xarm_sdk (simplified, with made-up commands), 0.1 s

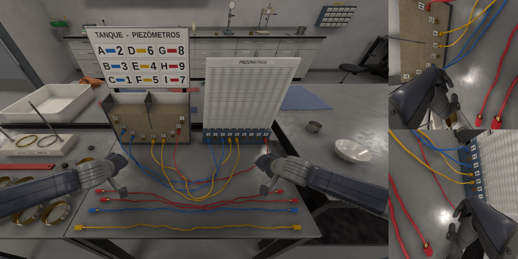R 477 -316 49, 13 -44 -89, 87 48 -11, 6, tips 17 31 107, 18 63 108, 7 43 74, -10 40 66, -21 39 59. L 471 336 67, 15 53 -83, -90 42 10, 7, tips 17 -32 106, 18 -63 108, 6 -43 74, -10 -40 66, -21 -40 59. Base. Head 0 41. Camera 117 0 620, 75 0 -66, 0 -100 0
right.set_servo_cartesian([477.4, -316.3, 49.4, -173.1, 26.7, 121.9])
right.set_gripper_position(57)
right.move_thumb(17.3, 31.4, 106.6)
right.move_index(17.7, 62.5, 108.0)
right.move_middle(6.6, 43.2, 74.2)
right.move_ring(-9.9, 40.0, 66.0)
right.move_little(-21.4, 39.2, 59.4)
left.set_servo_cartesian([470.8, 335.9, 66.7, 173.1, 33.0, -118.5])
left.set_gripper_position(58)
left.move_thumb(17.4, -31.5, 106.5)
left.move_index(17.8, -62.9, 107.8)
left.move_middle(6.0, -43.2, 74.0)
left.move_ring(-10.0, -40.3, 65.8)
left.move_little(-21.2, -39.5, 59.3)
base.move(0.0, 0.0, 0.0)
head.move(0.0, 41.3)

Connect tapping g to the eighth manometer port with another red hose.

right.set_servo_cartesian([444.6, -334.2, 42.1, -175.9, 33.2, 108.8])
right.move_thumb(17.3, 31.3, 106.7)
right.move_index(17.7, 61.9, 107.5)
right.move_middle(6.5, 44.0, 73.6)
right.move_ring(-10.0, 40.6, 65.2)
right.move_little(-20.9, 39.2, 59.0)
left.set_servo_cartesian([441.2, 367.3, 49.0, 176.9, 36.0, -108.4])
left.set_gripper_position(60)
left.move_thumb(17.5, -31.2, 106.3)
left.move_index(17.8, -62.7, 107.7)
left.move_middle(5.8, -43.2, 74.1)
left.move_ring(-10.1, -40.3, 65.7)
left.move_little(-20.9, -39.6, 59.3)
head.move(-0.2, 41.2)
